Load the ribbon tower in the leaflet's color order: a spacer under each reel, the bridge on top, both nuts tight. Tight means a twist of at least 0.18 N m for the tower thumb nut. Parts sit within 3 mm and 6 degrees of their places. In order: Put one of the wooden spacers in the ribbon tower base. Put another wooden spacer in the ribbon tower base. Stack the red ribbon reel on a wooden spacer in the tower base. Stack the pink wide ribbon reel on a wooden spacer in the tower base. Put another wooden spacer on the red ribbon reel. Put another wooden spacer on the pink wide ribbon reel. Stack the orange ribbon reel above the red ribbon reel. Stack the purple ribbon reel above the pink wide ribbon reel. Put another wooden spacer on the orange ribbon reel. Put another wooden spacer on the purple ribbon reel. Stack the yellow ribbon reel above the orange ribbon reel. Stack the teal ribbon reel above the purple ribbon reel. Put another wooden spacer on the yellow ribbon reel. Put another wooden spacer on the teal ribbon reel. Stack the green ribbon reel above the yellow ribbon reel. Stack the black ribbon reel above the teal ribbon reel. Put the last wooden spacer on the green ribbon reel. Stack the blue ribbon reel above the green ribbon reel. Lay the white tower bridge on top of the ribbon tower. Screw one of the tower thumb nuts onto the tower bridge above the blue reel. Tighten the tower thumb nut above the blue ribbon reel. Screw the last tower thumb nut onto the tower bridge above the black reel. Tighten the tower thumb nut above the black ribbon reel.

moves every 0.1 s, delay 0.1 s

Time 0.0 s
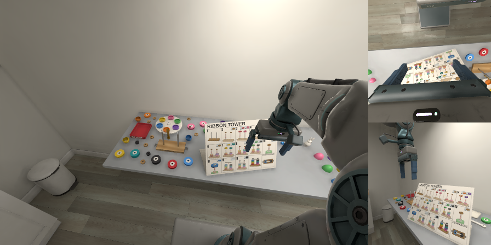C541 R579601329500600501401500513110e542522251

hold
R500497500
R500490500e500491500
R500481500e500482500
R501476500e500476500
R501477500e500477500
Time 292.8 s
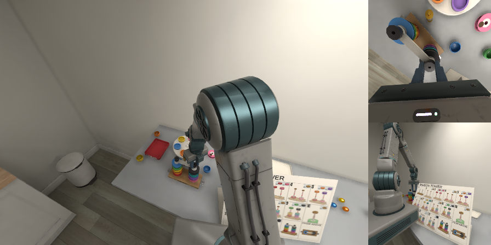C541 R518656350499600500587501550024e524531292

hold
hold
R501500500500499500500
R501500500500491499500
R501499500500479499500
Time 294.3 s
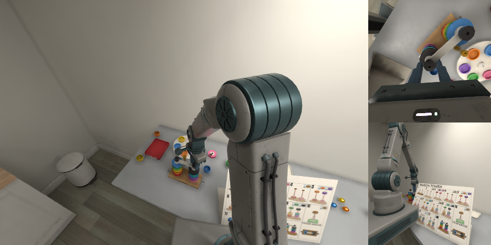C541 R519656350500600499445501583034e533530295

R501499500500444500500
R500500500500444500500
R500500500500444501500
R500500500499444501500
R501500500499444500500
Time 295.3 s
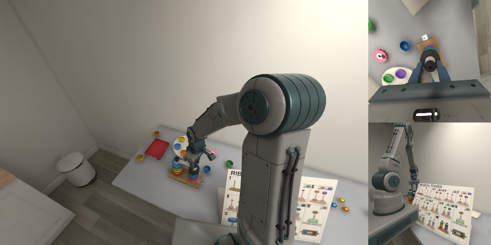C541 R519656350501600500436500423034e544531299

R500500500500444500500
R500500500500444501500
R500500500500444501500
R501500500500444501500
R500500500500444500500
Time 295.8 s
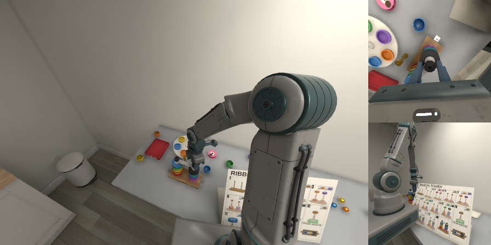C541 R519656350500600501538501407034e550532300

R500500500500444500500
R500500500500444500500
R500500500500444501500
R500500500500444501500
R500500500500445501500
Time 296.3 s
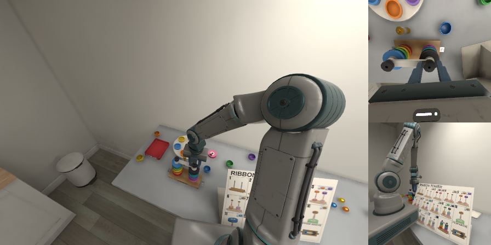C541 R519656350500600501598500480034e559534303

R500500500500454500500
R500500500500465500500
R500499500500480500500
hold
hold
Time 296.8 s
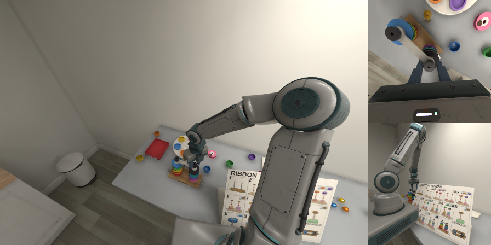C541 R519656350499600501587500549034e567537306

hold
R500500500500500500466
hold
hold
hold
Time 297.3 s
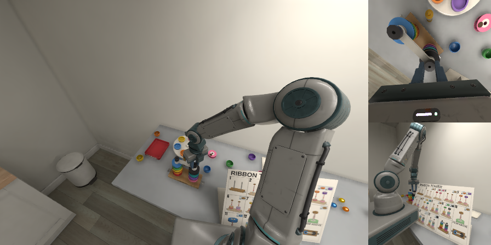C541 R518656349499600500587501550024e567537307

R501500501500506500500
R501500501500516500500
R501500501500529500500
R501500501500543499500
R501501501500553499500
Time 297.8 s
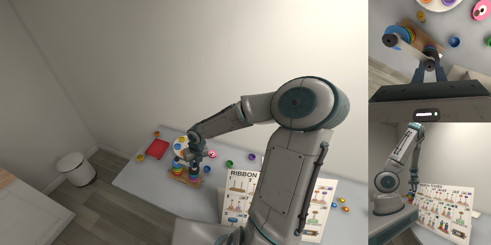C541 R518656350499600500595501532024e565536306

R501501501500557499500
R501501501500557499500
R501501501500557499500
R501501501500557499500
R502501501500557499500
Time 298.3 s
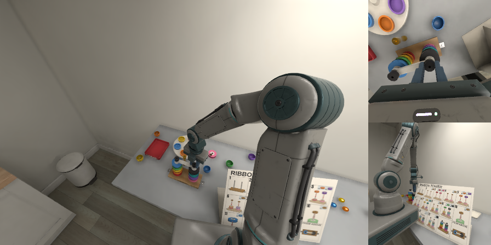C541 R518656350499600501575501434024e555533302

R502500501500557499500
R502500501499557499500
R501500501499557499500
R501500501499557498500
R501500501499557498500
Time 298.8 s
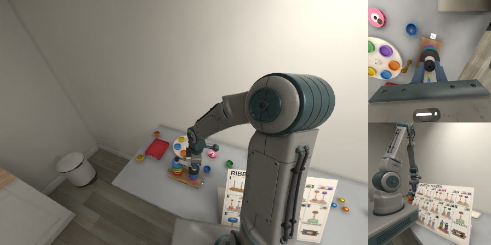C541 R518656350500600501487501401024e548531299

R501500501500557499500
R501500501500557499500
R501500501500557499500
R502500501500557499500
R502500501500557499500
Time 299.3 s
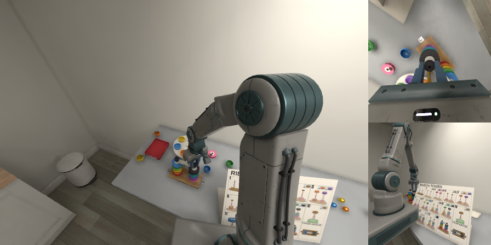C541 R518656350500600500415500447024e541530298

R502500501500557498500
R502500501500557498500
R502500501500557498500
R502500501500557498500
R502500501500557498500
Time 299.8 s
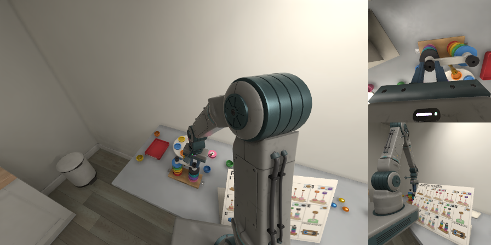C541 R518656350499600499413500550024e536530296

R502500501500557498500
R502500501499557499500
R502500501499557499500
R502500501499557498500
R502500501499557498500
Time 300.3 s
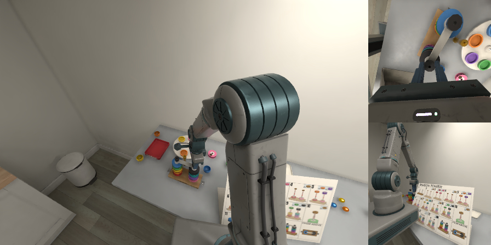C541 R518656350498600500483500599024e531530294

R502500500499558499500
R502500500500558499500
R502500500500552499500
R502500500499541499500
R502500501499528499500
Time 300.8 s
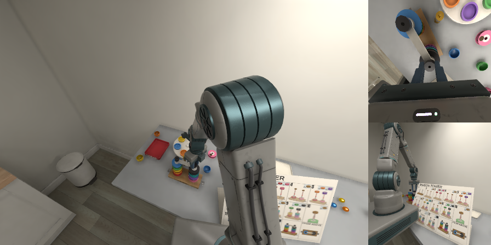C541 R518656350498600501577501564024e525531292

R502500500500514499500
R502500500500505499500
hold
hold
R501500500500500500500
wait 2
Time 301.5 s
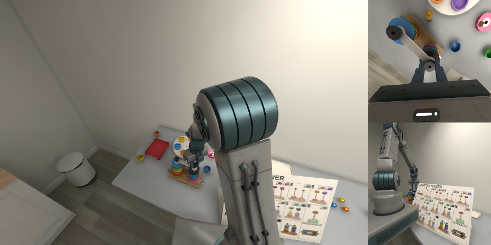C541 R518656349499600500587501549024e524531292

hold
R500500500
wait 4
R501500500500500500515
R501500500500500500510
hold
hold
hold
R500500500500500499500
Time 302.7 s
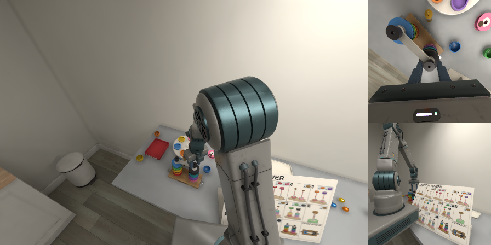C541 R518656349499600500587501549034e523531292

R500500500500494499500
R500500500500484499500
R500500500500470500500
R500500500500456501500
R501500500499447501500
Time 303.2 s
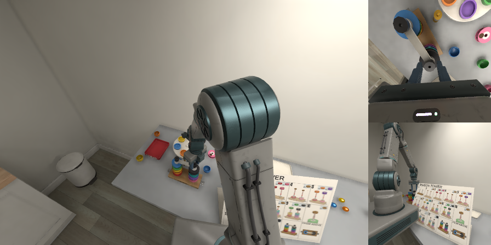C541 R518656349500600500569500572034e524531292

R501500500499444500500
R500499500500444500500
R499499500500444501500
R500500500500444501500
R501500500500444501500
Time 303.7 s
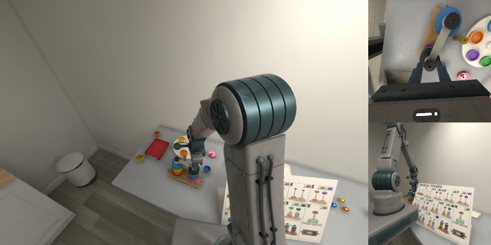C541 R518656349500600500479501598034e530530294

R500500500500444501500
R500500499499444501500
R500500500499444500500
R500500500500444500500
R500500500500444501500
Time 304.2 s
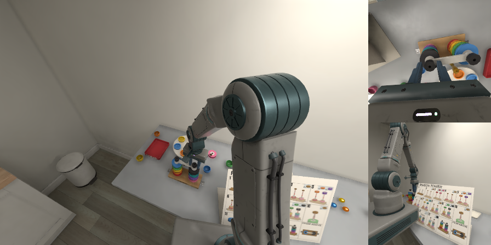C541 R518656349501600499407501537034e535530296

R500500500500444501500
R501500500500444501500
R500500500500444500500
R500500500500444500500
R500500500500444500500
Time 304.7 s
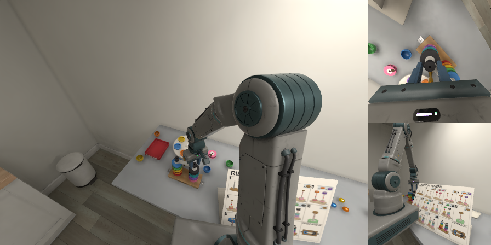C541 R518656350501600500418501443034e541530297

R500500500500444501500
R500500500500444501500
R500500500500444500500
R500500500500444500500
R500500500499444500500
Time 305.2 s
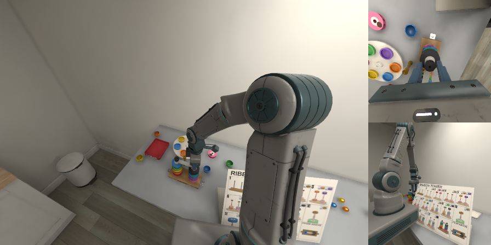C541 R518656350500600501502501400034e547531299

R501500500499444501500
R501500500500444501500
R500500500500444501500
R499500500500444500500
R500500500500444501500
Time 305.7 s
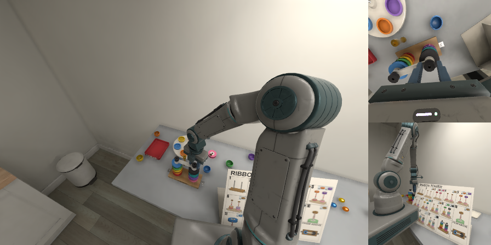C541 R518656350500600500584500446034e554533302

R500500500500444501500
R501499500500444501500
R500500500500450500500
R500500500500461500500
R499500500500475500500
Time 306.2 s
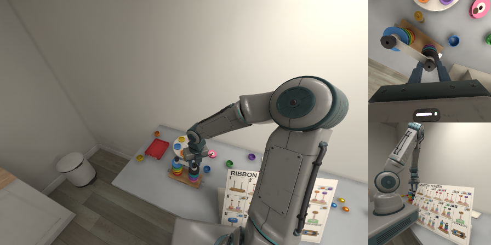C541 R518656349500600500594500535034e564536305

R500500500500488500500
hold
R500500500
hold
R500500500500500501466
hold
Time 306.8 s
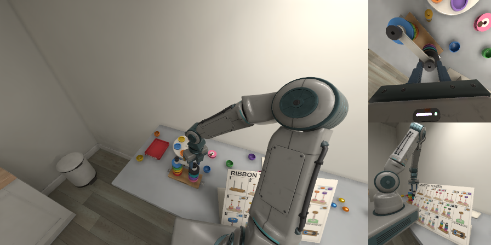C541 R518656350500600500587500549034e566537307

R501500500500500500500
hold
R501500500500502500500
R501500500500512500500
R501500500500524500500
R501500500500539499500
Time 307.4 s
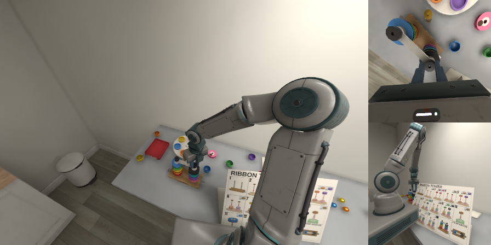C541 R518656350499600500590501545024e566537306

R501500500500551499500
R500500500500557499500
R500500500500558499500
R500500500500558499500
R500500500500559499500
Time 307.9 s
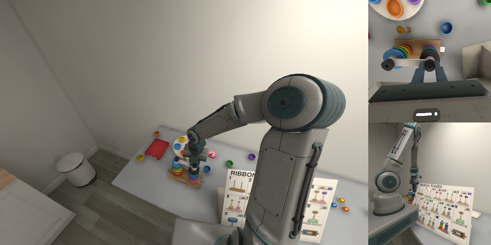C541 R518656350499600501593501462024e557533303

R500500500500558499500
R500500500499558499500
R500500500499558499500
R500500500499558499500
R500500500499558499500
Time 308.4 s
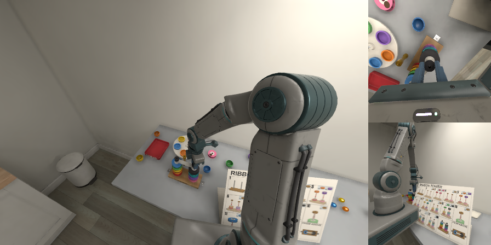C541 R518656350499600501516501401024e549531300

R500500500499558499500
R500500500499558499500
R500500501499559499500
R500500501500559499500
R500500501500558499500
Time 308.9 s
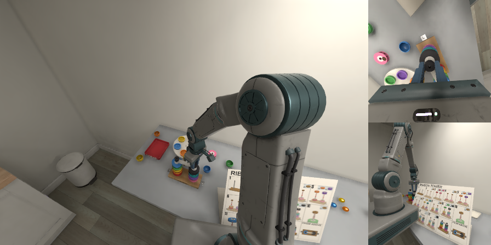C541 R518656349500600500425500434024e542530298

R500500501500558499500
R500500501500558499500
R501500501500558499500
R501500501500556499500
R501500501500547499500
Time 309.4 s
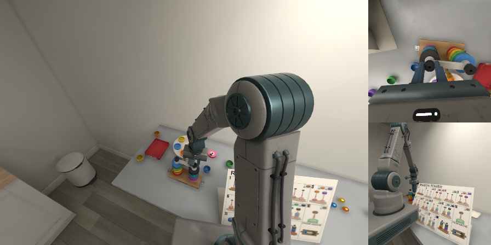C541 R518656349500600500402500520024e536530296

R501500501499536499500
R501500501499526499500
R501500501499520499500
R501500501500518499500
R501500501500517498500
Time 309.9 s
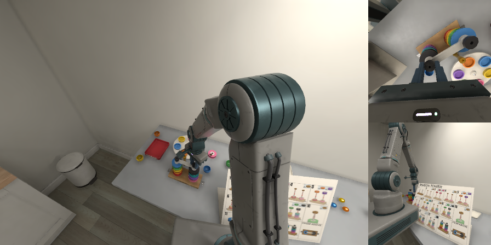C541 R518656349499600500439499579024e533530295

R501500501499517498500
R501500500499517499500
R501500500500517499500
R501500500500517499500
R501500500500518499500
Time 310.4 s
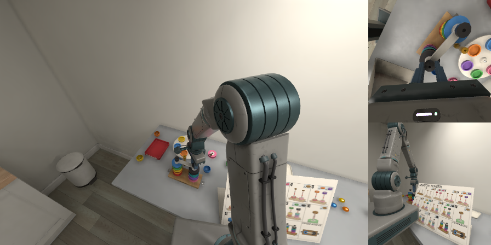C541 R518656349500600500465500594024e531530294

R501500500500517499500
R501500500499513500500
R501500500499509500500
R500500500500496500500
hold
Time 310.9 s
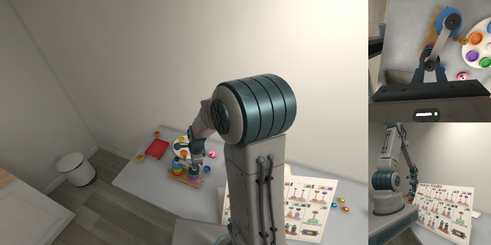C541 R518656349499600500489500599024e530530294

hold
hold
hold
R500500500500504500500
R500500500500509500500
R500500500500513500500
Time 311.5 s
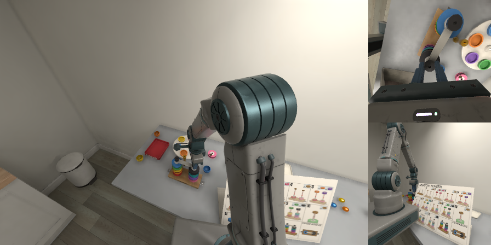C541 R518656349499600500485500599024e530530294

R500500500500513500500
hold
R500500500500504500500
hold
hold
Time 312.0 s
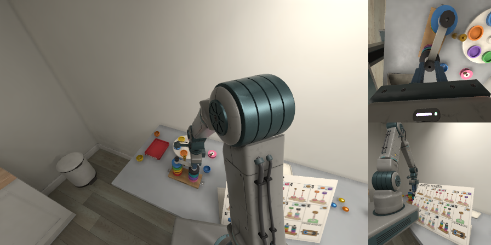C541 R518656349499600500498500600024e529530294

R500500500500502500536
hold
hold
hold
hold
hold
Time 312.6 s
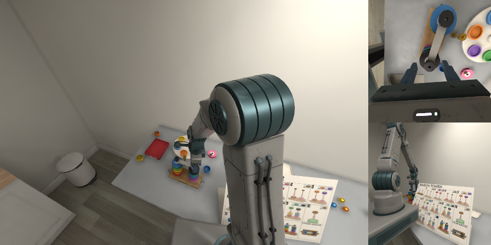C541 R518656349499600500501500600060e529530294

R500496500
R500488500
R500480499
R500475497
R500470495
R501464492
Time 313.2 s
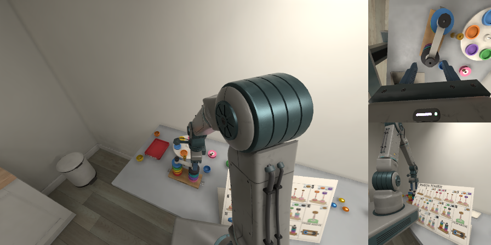C541 R518650349499600500501500600060e532528289

R503464490
R504469490
R504480493
R502492497
hold
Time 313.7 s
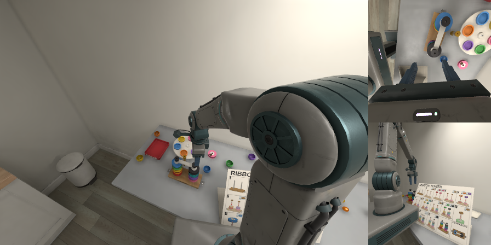C541 R519635345499600500501500600060e539524276

hold
hold
hold
hold
hold
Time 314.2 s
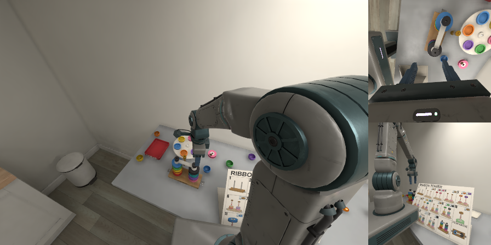C541 R519634344499600500501500600060e539524276

hold
hold
hold
hold
hold
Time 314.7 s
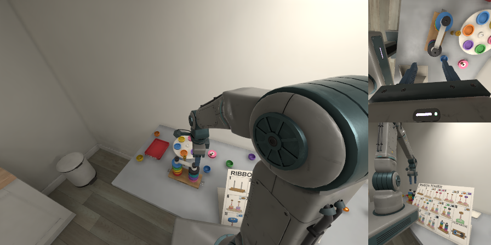C541 R519634344499600500501500600060e539524276

done
